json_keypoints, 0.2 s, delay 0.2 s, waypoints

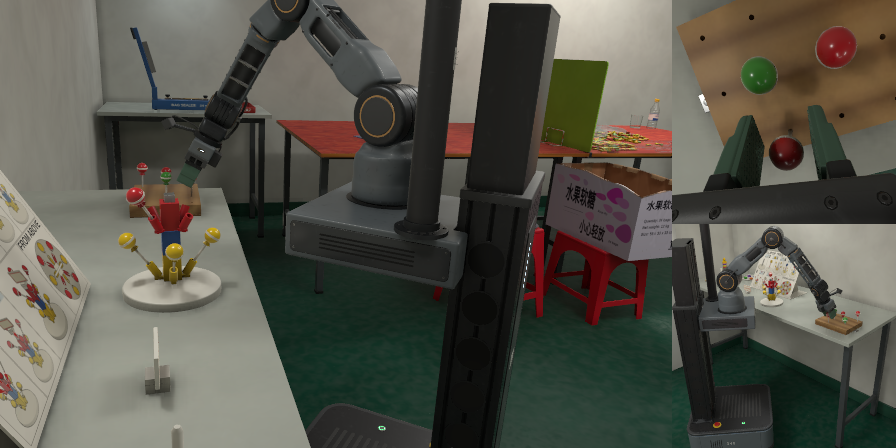R 589 -48 76, 40 24 -89, 51 -86 -1, 41. Base. Camera -281 1031 394, 38 -88 -30, -91 -41 5
{"arm": {"points": [541.7, -77.4, 182.0, 573.8, -22.0, 76.0, 604.8, -74.4, 75.5]}, "base": [0.0, 0.0, 0.000]}

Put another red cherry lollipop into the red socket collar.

{"arm": {"points": [541.7, -77.4, 182.3, 578.4, -29.8, 76.2, 600.3, -66.7, 75.9]}, "base": [0.9, 0.0, -0.001]}
